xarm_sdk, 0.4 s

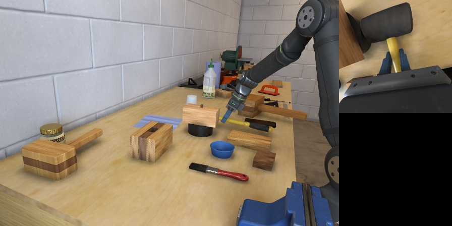R 449 -429 939, 40 0 -91, 0 -100 0, 23. Camera 232 673 1318, 40 -86 -31, -90 -43 3
arm.set_servo_cartesian([449.0, -429.3, 939.2, -179.7, -23.8, -0.4])
arm.set_gripper_position(175)

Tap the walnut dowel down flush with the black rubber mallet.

arm.set_servo_cartesian([449.4, -424.7, 998.3, -164.5, -24.4, -11.0])
arm.set_gripper_position(0)
